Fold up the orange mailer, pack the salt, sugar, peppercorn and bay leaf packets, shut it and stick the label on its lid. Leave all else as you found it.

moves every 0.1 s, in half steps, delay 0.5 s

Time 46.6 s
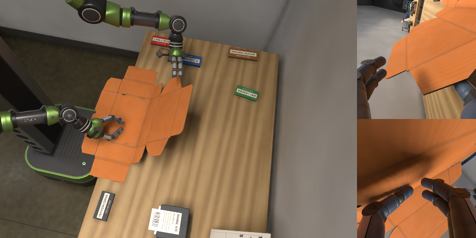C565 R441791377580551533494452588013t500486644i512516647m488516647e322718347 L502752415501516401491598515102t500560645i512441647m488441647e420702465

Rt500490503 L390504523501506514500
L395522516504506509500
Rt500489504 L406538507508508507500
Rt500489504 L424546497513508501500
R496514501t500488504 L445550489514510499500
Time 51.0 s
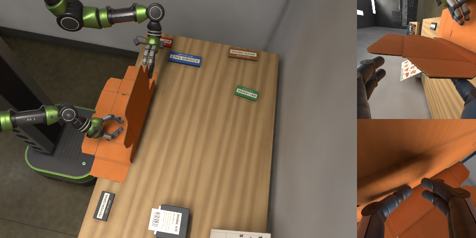C565 R440791378580550533493452588015t500484645i512516647m488516647e322718347 L476743421488515402509599514106t500563645i512439647m488440647e395715466

R497516496 L513552493508506449500t500496501i500502500m500502500
R498506498t500479504 L517548494506504460500t500499500
R498492498 L518548496508502468500t500492500i500507500m500507500
R500482498 L517550503512498471500t500499499i500502499m500501499
R501474496500500508500t500480502i500503500m500503500 L513552512520490478500t500497499i500504499m500503499
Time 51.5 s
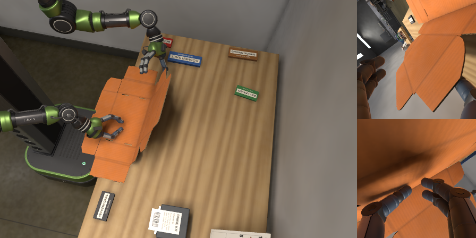C565 R440791378580550533493452588016t500483646i512516647m488516647e322718347 L480752418491526404569572513104t500562645i512440647m488440647e388718464

R513470493506494527500 L503556524531472490500t500497499i500504499m500504499
R525466493511488553500t500493500 L495558534540452506500i500505500m500505500
R538468494520482576500t500501499i500504500m500504500 L492566520543440520500t500495500i500505500m500506500
R545474499523478591500t500510498i500506500m500506500 L496578491541434528500t500492501i500507501m500506501
R539492502523476583500t500512497 L501566477530446524500t500499500i500501500m500501500
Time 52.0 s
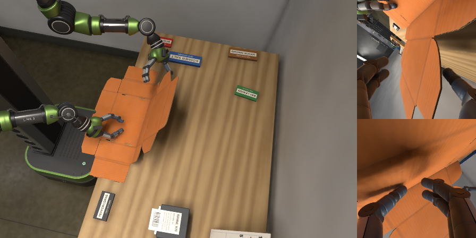C565 R441789378580551533494452588027t500472648i512516647m488516647e321718347 L484762418496534406585550515091t500554646i512446647m488446647e386718464

R531512504519480563500 L504542481t500499500i500501500m500501500
R517532503512488538500
R507542503
R498536502502498508500
R496524503
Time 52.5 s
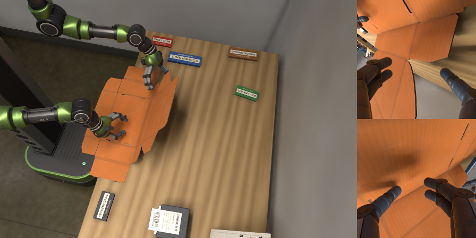C565 R446785376550575544509445583037t500467648i512522647m488522647e332720353 L484776421521558421569548554078t500548646i512453647m488452647e376720462

hold
Rt500492503
Rt500490504
Rt500488504 L500500500
Rt500486504 L490502502498500502500
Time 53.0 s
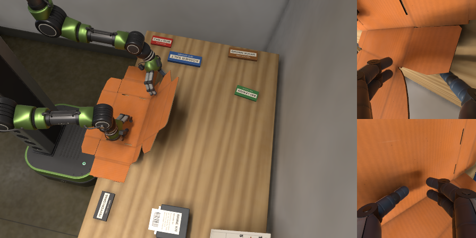C565 R449790377529580552516442580028t500480644i512524647m488524647e350720355 L484780419527563427561548563079t500548646i512453646m488452647e375720461

R495514505t500484505 L464512505495504507500
R495516505t500483505 L437518513492508512500
R495518505t500481505 L420506519489510517500
Rt500480505 L417488521488514519500
Rt500478505 L416476517485518526500
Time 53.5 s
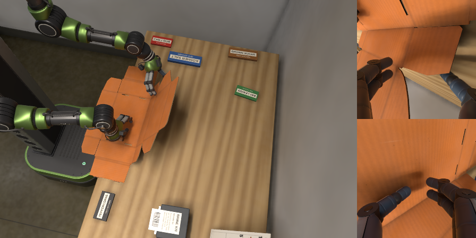C565 R449790376528580552516442580025t500482643i512524647m488524647e351720355 L484780419526563427561548563078t500548646i512453646m488452647e375720461

Rt500477505 L418472507482524532500
Rt500475505 L424470489480528541500
Rt500474505 L434470469482530542500
Rt500472505 L449472443488524533500
Rt500471504 L466480425494514522500
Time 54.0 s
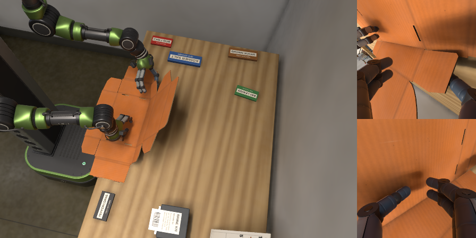C565 R449790377528580552516442580026t500482643i512524647m488524647e351720355 L471781422516560422560557556079t500548646i512453646m488452647e368721462

Rt500470504 L484490413500506510500
Rt500469504 L500502412
Rt500468504 L514512418502502502500
Rt500467504 L524520428
Rt500467503 L531526441502500500500
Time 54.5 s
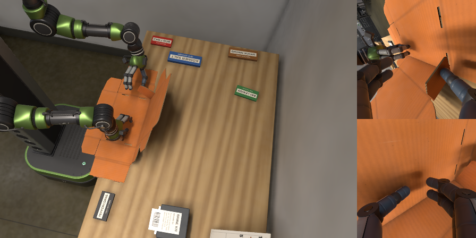C565 R449790377528580552516442580027t500481644i512524647m488524647e351720355 L457775417488551415552576539079t500549645i512453646m488452647e369721463

Rt500466503 L529526455504500499500
L521518473
Rt500465503
hold
Rt500464502
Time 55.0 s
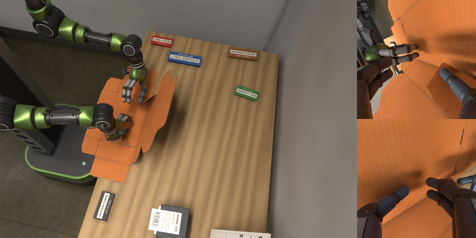C565 R449790377529580552516442580028t500479644i512524647m488524647e352720355 L457776401485552416550577539079t500549645i512453646m488452647e374720461

hold
Rt500463502
Lt500501500
hold
hold
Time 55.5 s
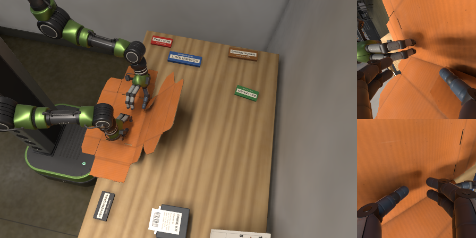C565 R449789377529580552516442580029t500478644i512524647m488524647e352720355 L461779396485553417550577540078t500548645i512453646m488452647e379719459

L504502497
L505504497
hold
L504502497
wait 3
L498498502t500501500
L483486526498500500500
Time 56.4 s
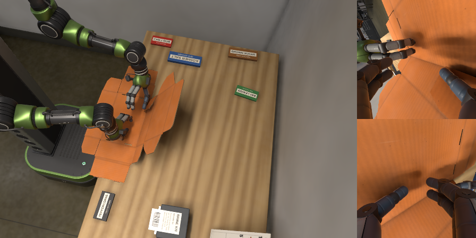C565 R449789377529580552516442580030t500478645i512524647m488524647e352720355 L461779396485553417550577540078t500548646i512453646m488452647e379719459

L468472554496500501500
L466470581494500501500t500501500
L471474596495498503500
L472478604496486509500
L465478599499472515500
L441480580499454523500t500499500
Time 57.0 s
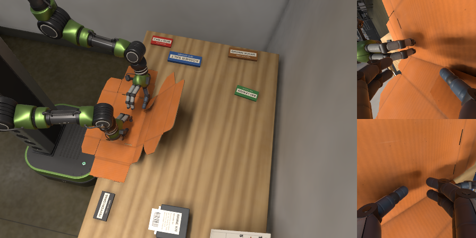C565 R449789377528580552516442580030t500478645i512524647m488524647e352720355 L460778397485553417550577540079t500549646i512453646m488452647e378720459

L417486554498438529500t500497500i500503500m500503500
L398498529497428533500t500493500i500506500m500505500
L386510511495424534500t500497500i500503500m500503500
L378522495492426530500t500494500i500505500m500505500
L370532484491432524500t500485498i500512499m500512499
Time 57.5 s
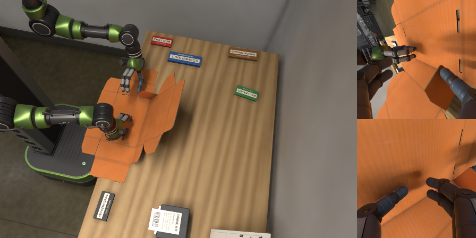C565 R449789377528580552516442580030t500477645i512524647m488524647e352720355 L454773416489550414545580541079t500549646i512453646m488452647e367721463

L368538474490438519500t500498500i500502500m500502500
L371542470491446516500t500489498i500510499m500510499
R496526499 L391552465492456512500t500502501i500500501m500501501
L415566463494466509500t500498500i500503500m500504500
L450582457495478505500t500496500i500503500m500503500
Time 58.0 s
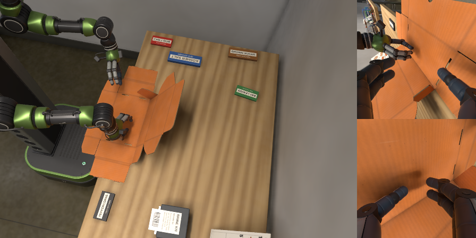C565 R449789377529580552516442580030t500477645i512524647m488524647e352720355 L434772423520549415505586550071t500544646i512457646m488456647e338717464

L480588455t500497500i500504500m500504500
L513568456t500493499i500506499m500506499
L537540464t500498500i500503500m500503500
L551512469t500495500i500503500m500503500
L554494475t500487497i500510498m500509498
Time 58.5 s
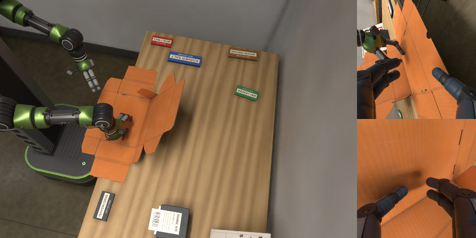C565 R449789377529580552516442580030t500477645i512524647m488524647e352720355 L410782417545548424478588542054t500536645i512465646m488465647e317706483

L539470482502500502500t500499500i500501500m500501500
L526450486503500504500t500492498i500508499m500508499
L522430487505500503500t500506502i500497501m500498501
L527422484507500505500t500504502i500498501m500498501
L543420479509500506500
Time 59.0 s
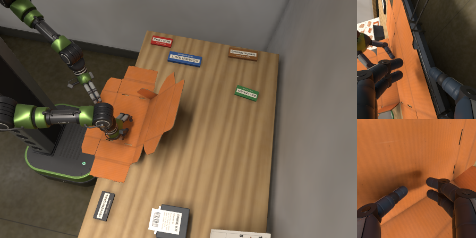C565 R449789377529580552516442580031t500477645i512524647m488524647e352720355 L412794409548546426475589539042t500530645i512470646m488470646e330710489

L558428476512500508500
L574442474514500507500t500493499
L584458472514500507500t500491499
L588478472514500507500t500489498
L586496474514500507500t500488498
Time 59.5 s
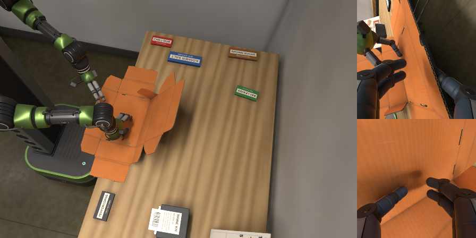C565 R449789377529580552516442580031t500477645i512524647m488524647e352720355 L417784407547550427473587542041t500533646i512474646m488474646e331711487

L577510476514500507500t500488498
L563518481512500508500t500490498
L542518487
L525512493
Lt500499500
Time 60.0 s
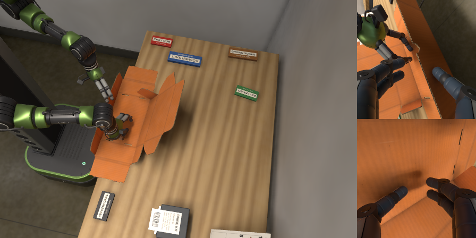C565 R449789377529580552516442580031t500477645i512524647m488524647e352720355 L430774403544559432468581549045t500535647i512473646m488472646e340716479

Lt500502501
Lt500503501
Lt500504501
Lt500505501
Lt500506501
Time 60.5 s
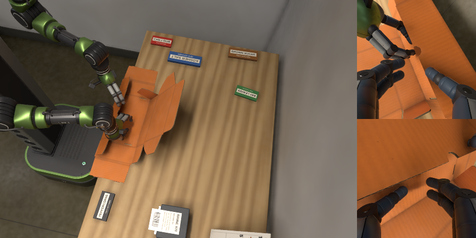C565 R449789377529580552516442580031t500477645i512524647m488524647e352720355 L440776400541565436464576555033t500523644i512473646m488472646e351719471

Lt500506502
Lt500507502
Lt500507502
Lt500507501
Lt500507501
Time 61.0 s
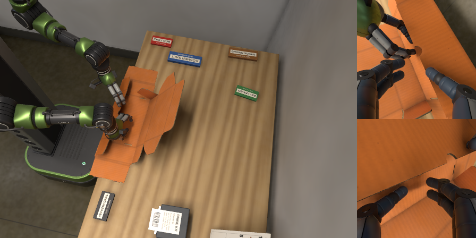C565 R449789377529580552516442580031t500477645i512524647m488524647e352720355 L441776400541565436465576555034t500524644i512473646m488472646e352720471

Lt500507501
hold
L498504500t500510501i500497500m500497500
L478492504495500497500
L453480510491500494500t500512501i500496500m500496500
L432478516486500491500t500510500i500496500m500496500
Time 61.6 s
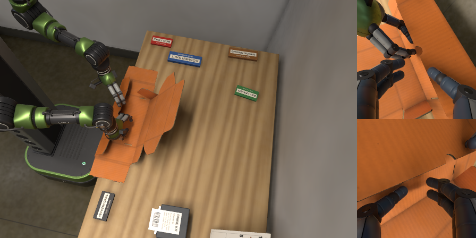C565 R449789377529580552516442580031t500477645i512524647m488524647e352720355 L441776400541565436465576555038t500528645i512473646m488472646e352720471

L422486526486504491500t500509499i500495500m500495500
L430502557493518493500t500508499i500495500m500495500
L447514591500536500500t500507499i500494500m500494500
L475522615511550504500t500499500
L497528623516556507500t500498500i500494500m500494500
L513526620516552507500
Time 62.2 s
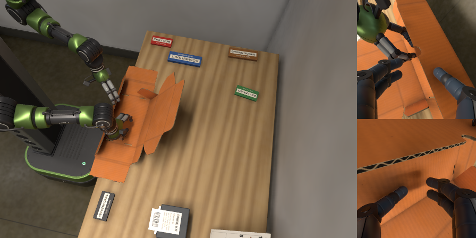C565 R449789377529580552516442580031t500477645i512524647m488524647e352720355 L434773402543561433467580551054t500539646i512468646m488468646e345718475

L520524606513544505500
L519516574509528504500t500499500
hold
L505504513504506501500
hold
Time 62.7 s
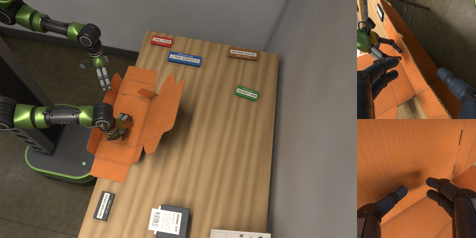C565 R449789377529580552516442580031t500477645i512524647m488524647e352720355 L425776421524563426482578560065t500544645i512461646m488461646e332715472

hold
hold
L533504493498502500500
L563504489494506499500
L586498480489514498500
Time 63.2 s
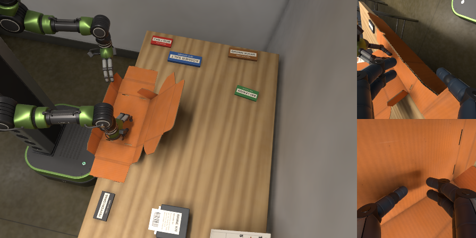C565 R449789377529580552516442580031t500477645i512524647m488524647e352720355 L427779433510566426491575566066t500543645i512459646m488459646e338717463

L588488472485520499500
L579480455482524500500
L565478440480526500500
L541480424484524499500
L517482415488522500500
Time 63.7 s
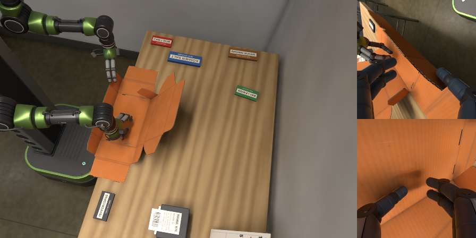C565 R449789377529580552516442580031t500477645i512524647m488524647e352720355 L432779432509565425493576565066t500543645i512459646m488459646e342718463

L492490412492518500500
L472498414494514501500
L458510427
L451520439498506500500
L450526455t500498500
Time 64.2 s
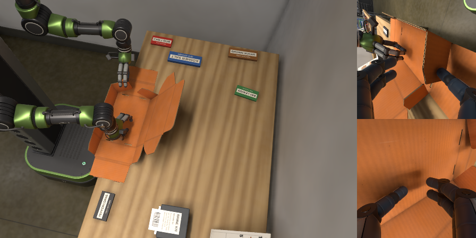C565 R449789377528580552516442580031t500477645i512524647m488524647e352720355 L445775422496556417503583556067t500543645i512459646m488459646e360721463

L455526469500504500500t500498501
L468520482t500499501
L488510492
L520490510500498500500
L551476528
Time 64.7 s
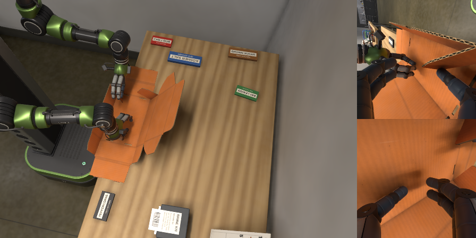C565 R449789377528580552516442580031t500477645i512524647m488524647e352720355 L438776406489553416507585553067t500543645i512459646m488459646e361721464

L565472550500494500500
R496524499 L565476566502492500500t500500499
R496512499 L552476581504490501500t500494499i500505500m500505500
R496498501t500462501i500503500m500503500 L538468584508490500500t500487497i500510499m500510499
R496484503 L529440559514496499500t500477495i500518498m500518498
